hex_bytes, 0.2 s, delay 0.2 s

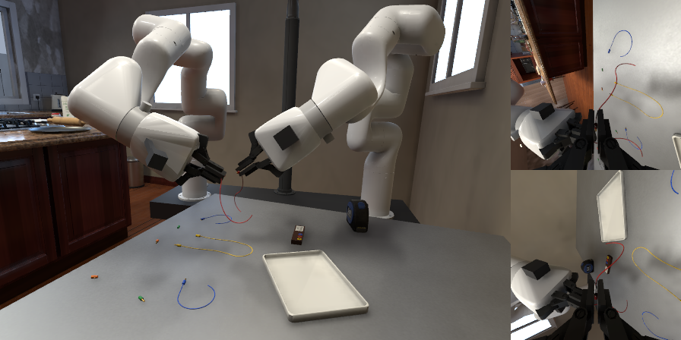R -79 134 569, 87 48 -4, -48 88 3, 4. L -11 132 621, -79 60 9, 57 79 -22, 4. Camera 1113, 0 22 98, 100 -2 0

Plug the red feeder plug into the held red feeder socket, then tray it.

7FA7B5880800800800FFF7B38137E78867CA760FFF
